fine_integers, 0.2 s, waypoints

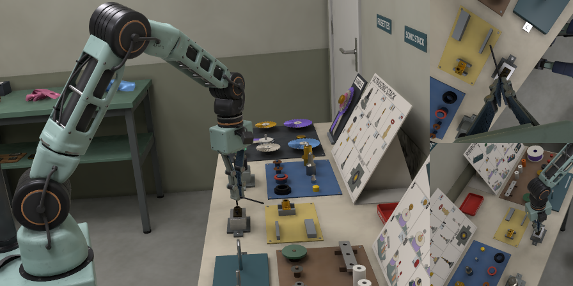R 480 183 88, 0 0 -100, -90 -44 0, 3. Base. Camera 131 -1048 646, 23 92 -31, 96 -27 -10
47996,18257,8789,-26678,16560,-11,297,0,0,0

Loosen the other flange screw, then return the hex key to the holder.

47851,18218,8791,-21570,22836,-19,0,-1,-4,0
